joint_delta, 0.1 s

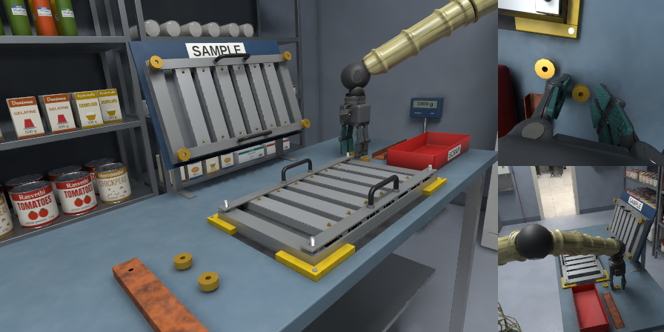R joints 127 53 28 90 -66 -61 -41, 769 -522 27, 1 0 -100, 86 -50 0, 46. Torso joints 608. Base. Camera 577 499 295, 48 -83 -29, -87 -48 -8

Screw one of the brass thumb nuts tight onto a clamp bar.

R496499499499499505500500 B500500500
